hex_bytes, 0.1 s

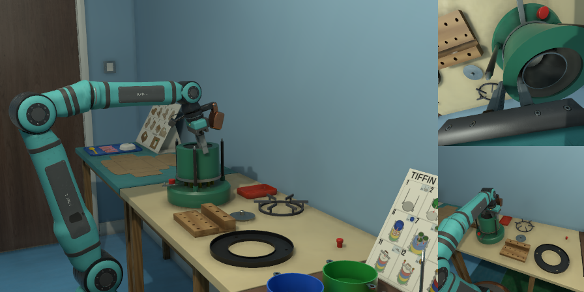R -64 398 1914, 24 97 10, -36 0 93, 25. Camera 614, 0 20 98, 100 2 0

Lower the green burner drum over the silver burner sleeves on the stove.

800800800800800800A27
